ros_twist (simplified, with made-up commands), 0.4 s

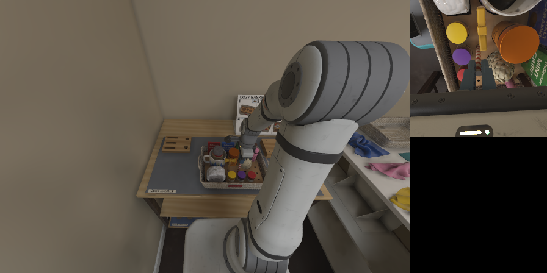R 416 -52 169, 0 0 -100, 100 -5 0, 9. Base. Camera 5 148 748, 71 -2 -70, -3 -100 0

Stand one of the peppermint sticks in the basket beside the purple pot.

twist: {linear: {x: -0.002, y: 0.000, z: -0.004}, angular: {x: 0.00, y: 0.00, z: 0.00}}
gripper: {position: 0.000}
cmd_vel: {linear: {x: 0.000, y: 0.000}, angular: {z: 0.000}}
